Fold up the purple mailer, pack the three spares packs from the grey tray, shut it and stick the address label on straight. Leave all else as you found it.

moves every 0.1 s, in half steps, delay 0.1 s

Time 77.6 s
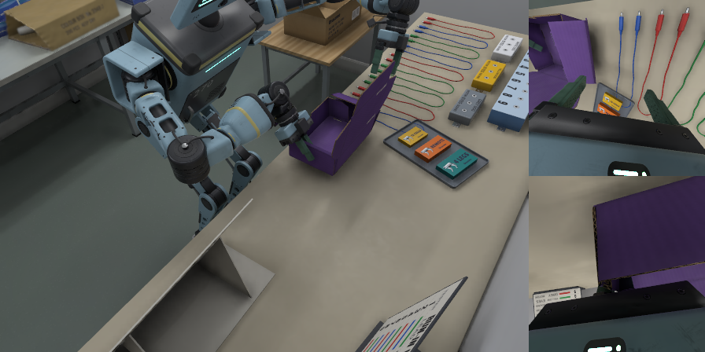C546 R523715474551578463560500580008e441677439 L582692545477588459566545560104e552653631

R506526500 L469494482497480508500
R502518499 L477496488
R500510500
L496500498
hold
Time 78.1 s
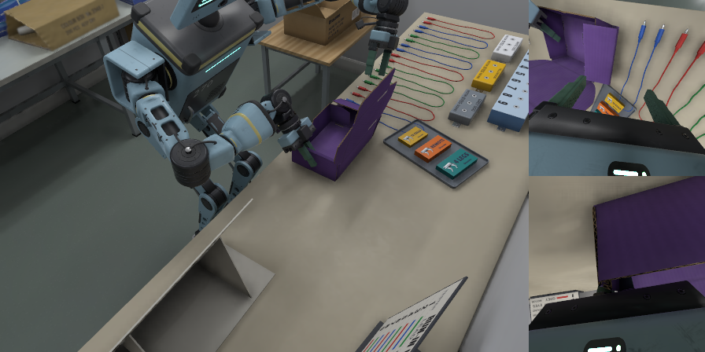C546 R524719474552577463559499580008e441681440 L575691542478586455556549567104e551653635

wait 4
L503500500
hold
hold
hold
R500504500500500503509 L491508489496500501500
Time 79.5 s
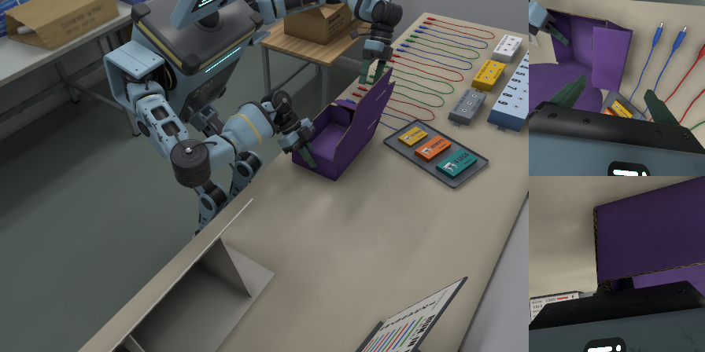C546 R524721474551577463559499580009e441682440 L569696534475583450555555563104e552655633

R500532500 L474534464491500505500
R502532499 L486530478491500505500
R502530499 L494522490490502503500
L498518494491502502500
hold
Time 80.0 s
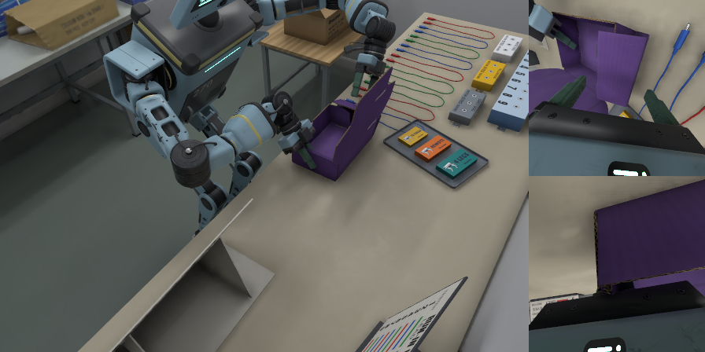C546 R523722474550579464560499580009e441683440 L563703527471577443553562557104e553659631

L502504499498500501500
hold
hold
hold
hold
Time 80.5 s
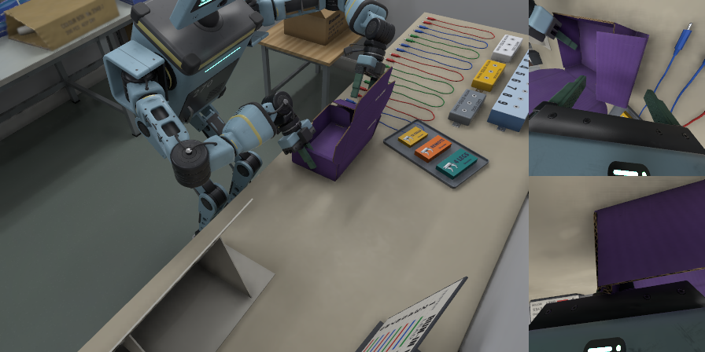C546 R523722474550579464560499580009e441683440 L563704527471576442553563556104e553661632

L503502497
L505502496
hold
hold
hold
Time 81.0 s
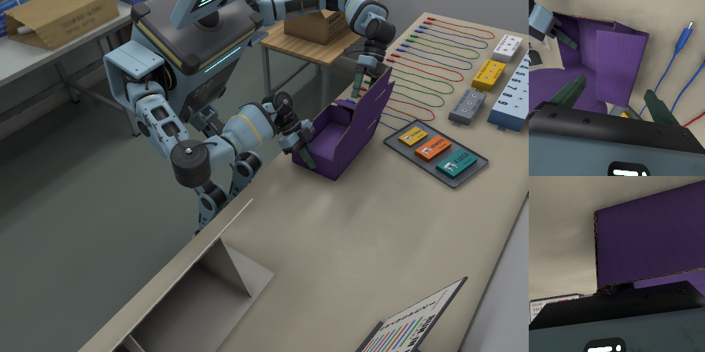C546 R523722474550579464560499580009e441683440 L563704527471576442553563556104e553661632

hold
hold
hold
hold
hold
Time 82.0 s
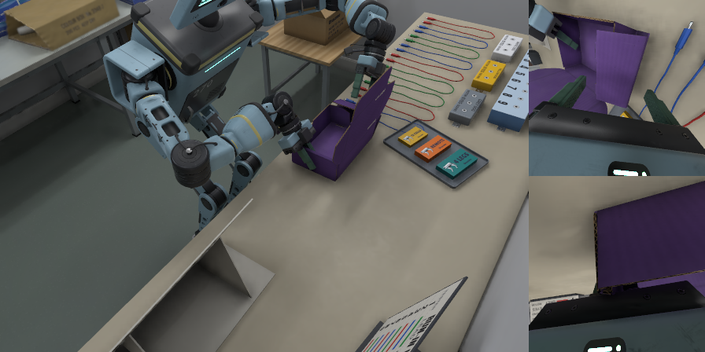C546 R524722474550579464559499581019e442683440 L563704527471576442553563556104e553661632

R502534496
hold
R502532496493500495492
hold
hold
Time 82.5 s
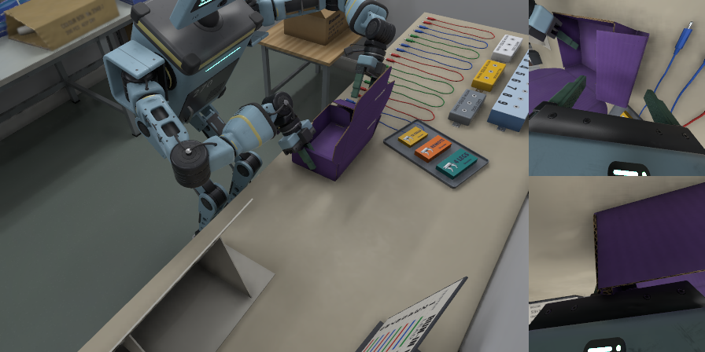C546 R524722475550580465559498581012e441683440 L563704527471576442553563556104e553661632

hold
hold
hold
R500522494 L487516479497500497500
R500516494e500500500 L475528461496500493500
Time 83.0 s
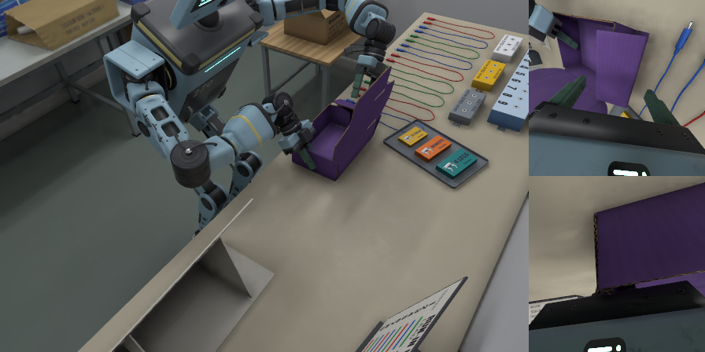C546 R524722475550580465559498581011e441683440 L563704527471576442553563556104e553661632

R502514496 L469522458498500491500
L474506464498498491500
R502516496 L479498473500498487500
L485500479503498482488e501474486
L487502479505496478500
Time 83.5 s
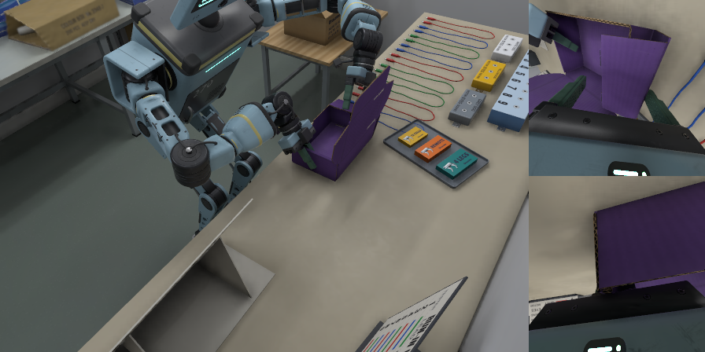C546 R524722474550579465559499581011e441682440 L556708518479578441559558556103e554660627

L490504479506494474485
L493510482509492471500
L497514487508490469486
L499524493508488469500
L503532497511488470493e500478469
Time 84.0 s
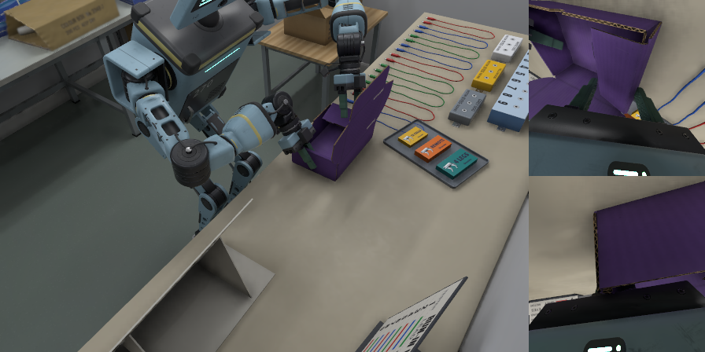C546 R524722474550579465559499581011e441682440 L554710514504583445567538563067e554652621

L504536499512488471500e500482463
L507534499512488474492
L510530505512486477500
L510526505513486478488
L512522508513486481500
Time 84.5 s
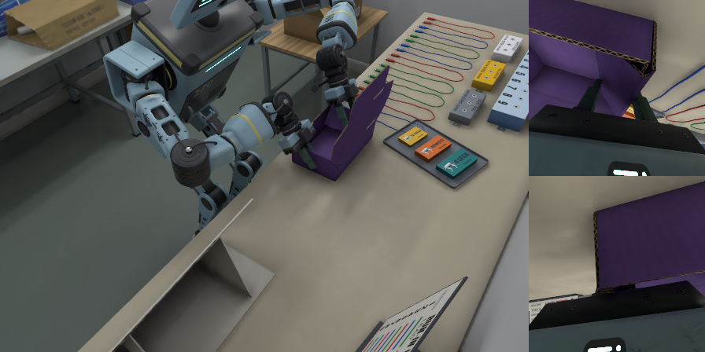C546 R524722474550579464559499581011e441682440 L555718515532584456566514574046e554649612

L511518507511488482485
L512514508510490487500
L510510505508494493490
L510510505504496499490
L504508502501498502491
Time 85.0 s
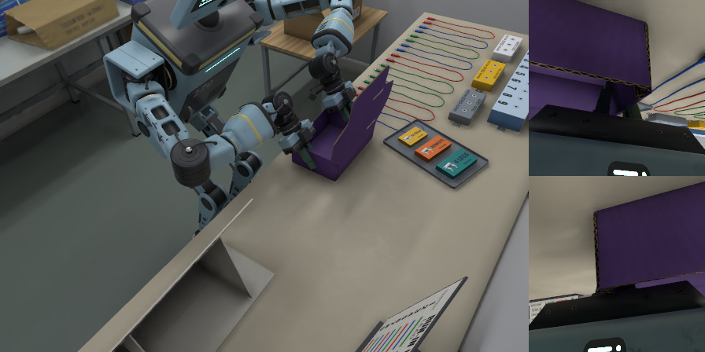C546 R524722474550579464559499581011e441682440 L558721517545583467560499580017e554648605

L503508500
L499510496500500500497
L499516496e500502494
L500524497e500504487
L500532497
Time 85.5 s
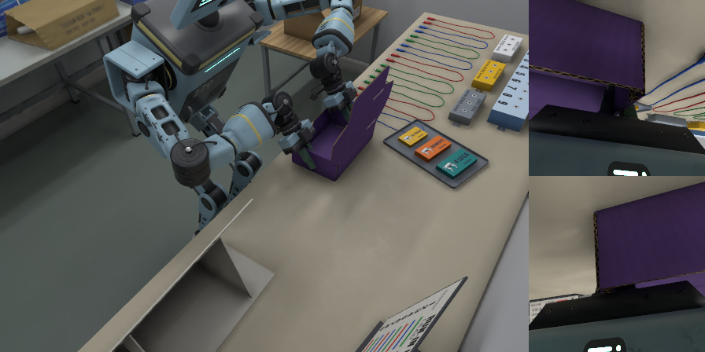C546 R524722474550579464559499581012e441682440 L559722518545582466560500580009e554649606

L499540498
L499540498
L499540498504498502500
L499538498
L500536497503498500505
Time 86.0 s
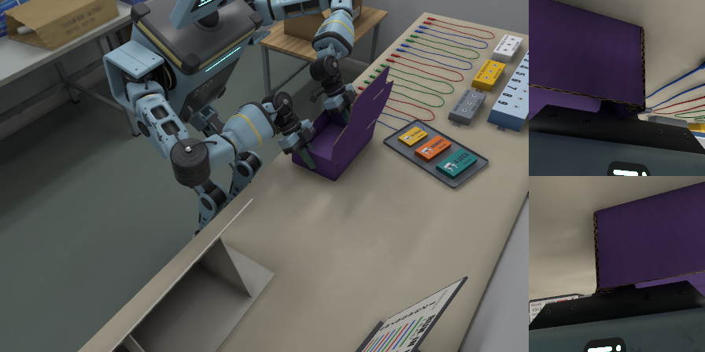C546 R524722474550579464559499581011e441682440 L558724517545583466560500580010e554650605

L500536497
L500536497
hold
hold
L503532497498496494497
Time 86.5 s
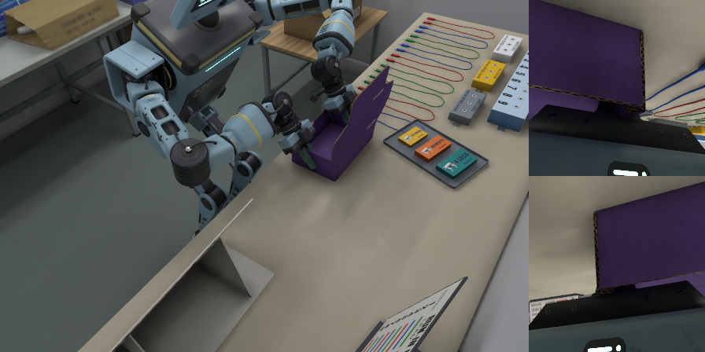C546 R524722474550579464559499581011e441682440 L558725518542584467560501580015e554650605

hold
hold
hold
hold
R502510496496500498514 L503516497499498493514
R502502496 L503502497
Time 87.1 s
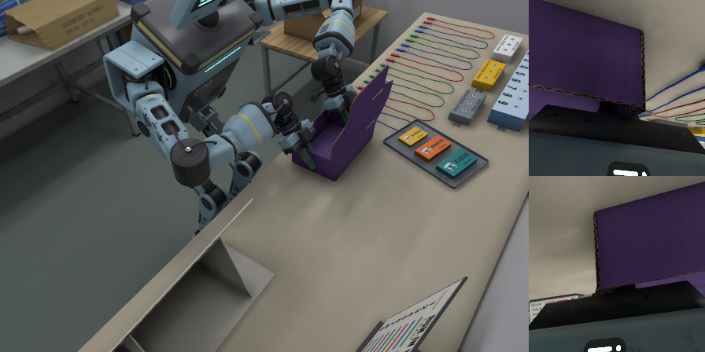C546 R523722474550579464559499580011e441682440 L558725518542584467560501580012e554650605

R502490496496500495500 L503490497
R503482497 L502482496
R502484499 L502484496
R500492500 L502492499
hold
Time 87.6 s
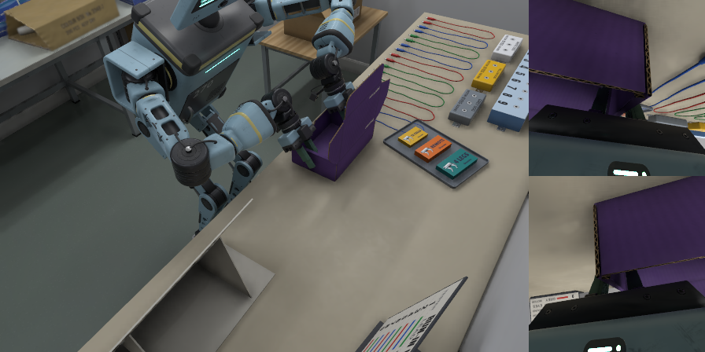C546 R524719474551578463559499581025e442681440 L558722517545583467560500580026e554649605

hold
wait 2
L498500501
hold
L500500503
hold
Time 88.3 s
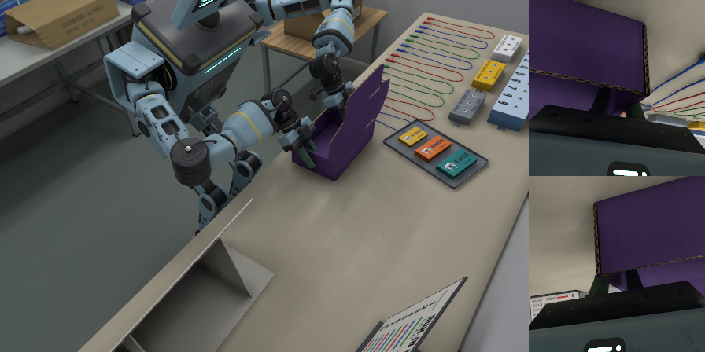C546 R524719474551578463559500580025e442681440 L558721517545583467560500580026e554649605

hold
hold
R498484501 L497480500e495482497
R495468504 L494458502
R492450507 L490438506
R489442509 L491428511
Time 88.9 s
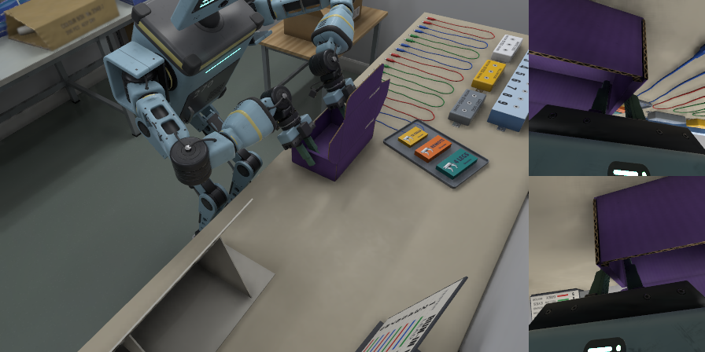C546 R523716474551577463559500581025e442679439 L558717518545583467560500580026e553645606

R487436509e503462497 L497422515e487458527
R483436504 L508426525503502500500
R472442498501498502500 L524442540507516502500
R459450495501496504500 L541464554511532504540e500524587
R450462490500486513500 L553482562515544503540
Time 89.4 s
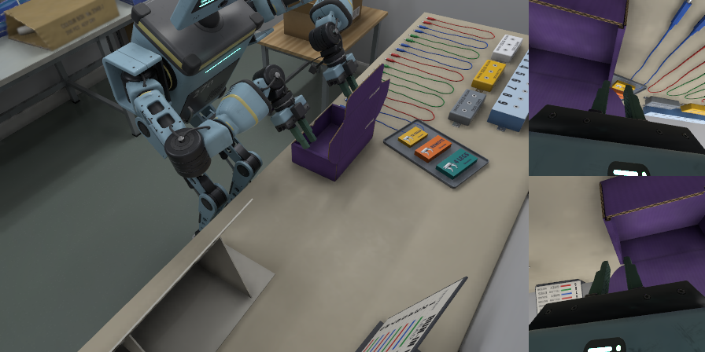C546 R518700475551578463559499581025e441671438 L559698524543584466563498577026e551637617

R446474486498476520500 L557494564518552503540
R439484481501472523500 L556498560518556503532
R436490481501470523500 L559500557518556503500
R438492480500470524500 L567508548518556503500
R438490480500472524500 L574514537520558504500
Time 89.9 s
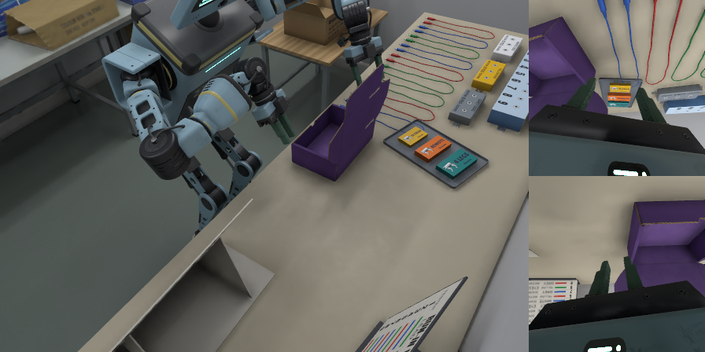C546 R503693472545585473540508591025e428666432 L574696539525590463591491540072e549646636

R438490480500472524500 L576522521521558503500
R436490478501470523500 L576528509520558502500e517508446
R436490478501470523500e447486487 L577532500518556503500e520508428
R436490481500472524500e452484491 L577532500518556503500e518514416
R443492483500474521500 L570530498517552501500
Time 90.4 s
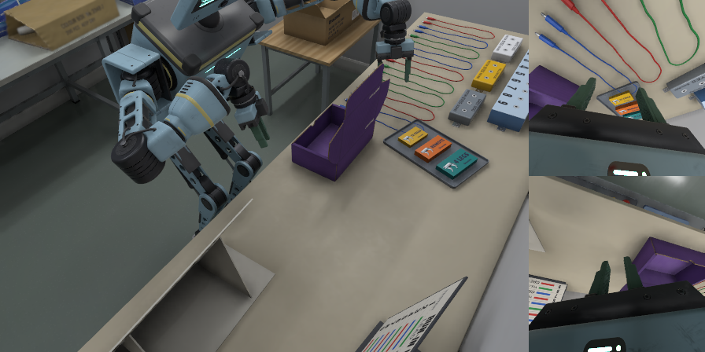C546 R486690466532593483511514598025e414663427 L594701544504596472599492487072e553649627

R450494485501476520500 L562528499516548500500
R457494487500480518500 L554522498514544501500
R465494490499484514500e477486498 L544520499514542501500
R476496494501488510500e480488498 L528514499511534501500
R489498496e489494499 L513506500507518499500
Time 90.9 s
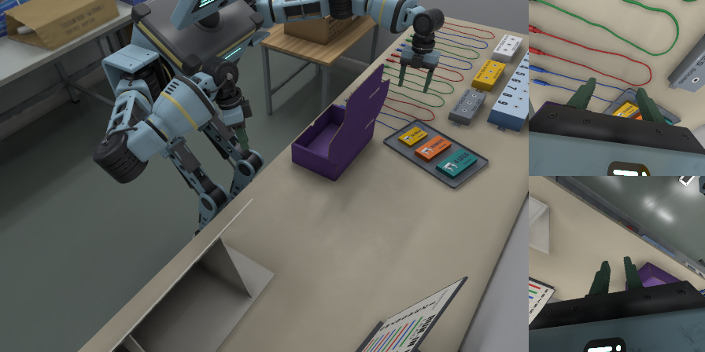C546 R473688463518598488488514598025e405661426 L610708544492599486584499446072e555655601

hold
R500500500
hold
B503500497
B514501486
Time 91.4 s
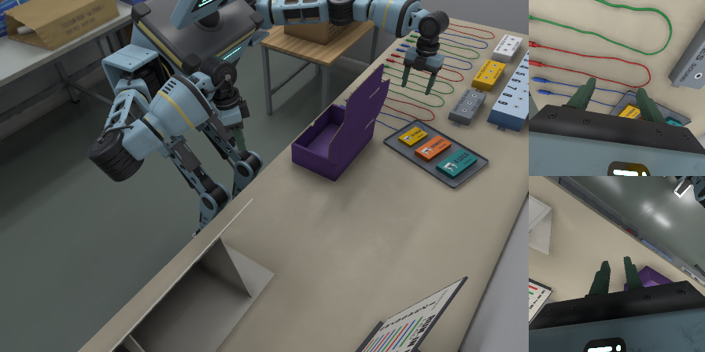C546 R472688462516598489486514598025e403660426 L612709544492599490579500439072e554656595

B529502470
B544503455
B553503446
B556502443
B553502446
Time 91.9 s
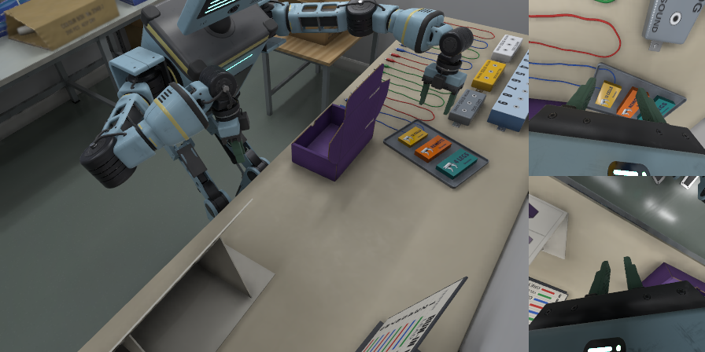C546 R472688447515598487498514599025e400660420 L621709511491599491571500430072e570656569

B545502454
B532502467
B516501483
hold
hold
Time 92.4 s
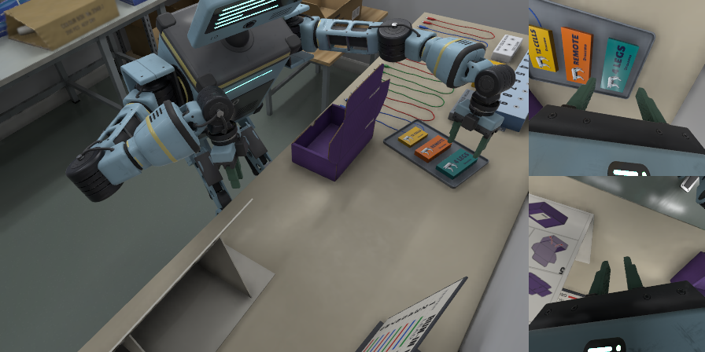C546 R471688428513598485512513598025e395660412 L627710469489599493560501420072e585656535

hold
hold
hold
hold
hold
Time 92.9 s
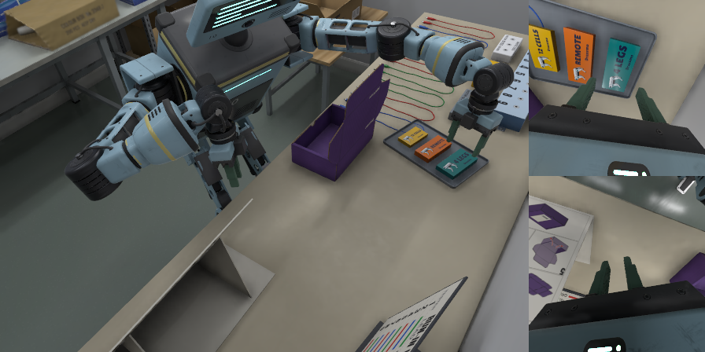C546 R470688429513598485512514598025e395660413 L627709471489599492561500420072e584656536

hold
L508530506500500500496
L514560512500502500500
L512570511
L507560504
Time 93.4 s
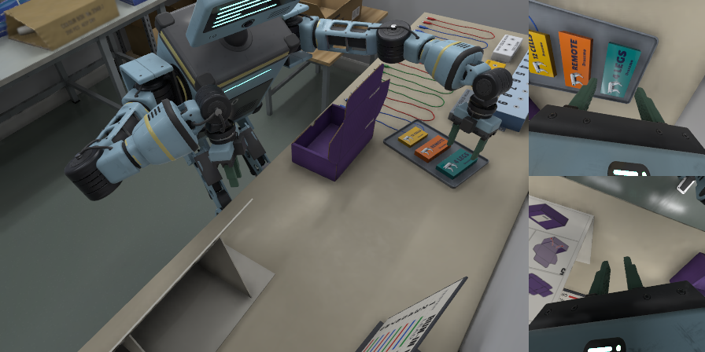C546 R470688429513598485512514598025e395660412 L628715472489599493560500420068e585660536

L500548500
L500534500
L500516500
hold
L500500500
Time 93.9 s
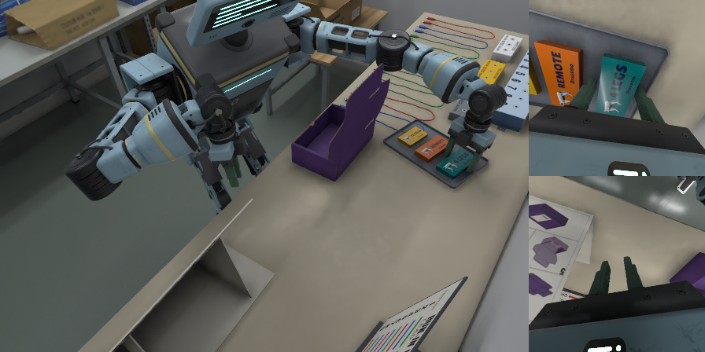C546 R470688429513598485512514598025e395660412 L629726472489599492560500420068e585666536

L500500500500500500460
L500500500500500500460
L500500500500500500460
L500500500500500500490
L500500500500500500490
L500500500500500500490
L500500500500500500490
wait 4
L500478500
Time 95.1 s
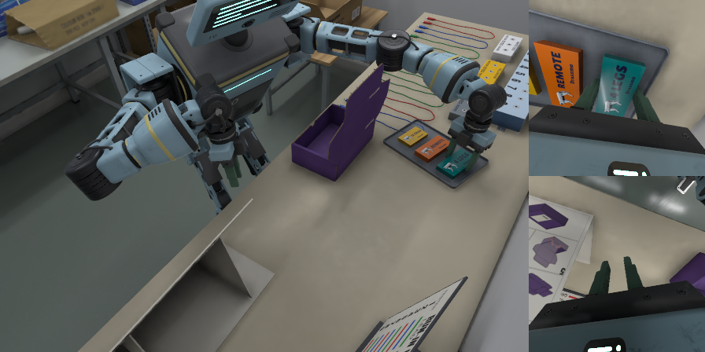C546 R470688429513598485512514598025e395660413 L629726472489599492560500420058e585666536

L500452500
L499428502
L494420508500496500500e505452518
Re498498499 L487428530501490498500e518448556
L480442551503486499500e525454584
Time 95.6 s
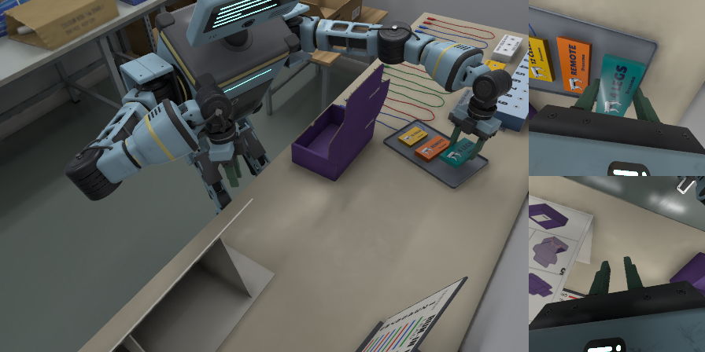C546 R470688429513598485512514598025e395660413 L628713473490599492561500420058e586658538

L473454564503482499500
L466466576503480499500
L458484590504478498500
L455490602506476499500e506494627
L451492612506472499500e497496626
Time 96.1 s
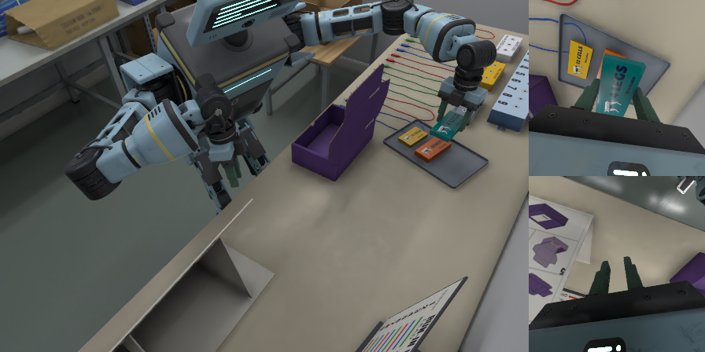C546 R470688429513598485512514598025e394659413 L621702491493600493573500432058e592650565

L444492614506472499500
L438494613506472499500
L431494605507472497500
L423494600507470497500
L412494590507468497500
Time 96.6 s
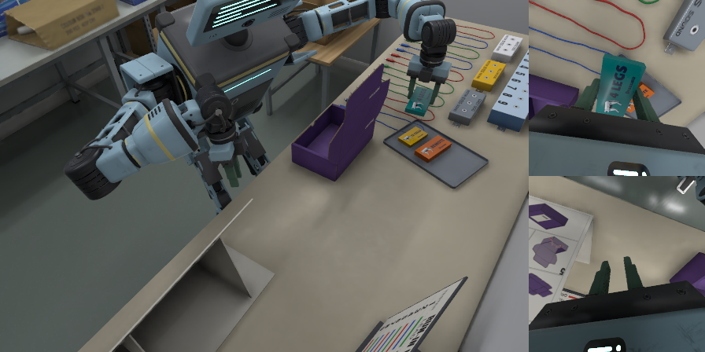C546 R470688429513598485512514598025e394659413 L606700520498600496588500453058e589654598

L403496579506466499500
L399496550504452501500
L400498519503434499500
L406500492502422501500
L416500474502420501500
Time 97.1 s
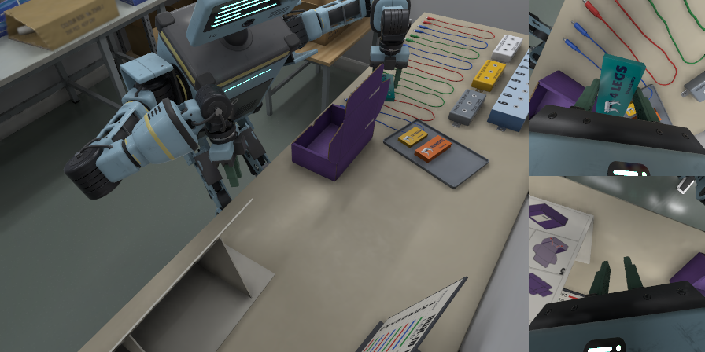C546 R470688429513598485512514598025e394659413 L580699537501600499600499492058e583661613

L419500455499426502500
L413498432496432499500
L411498413492442497500
L416500402493456496500
L422500394492466494500e514442355
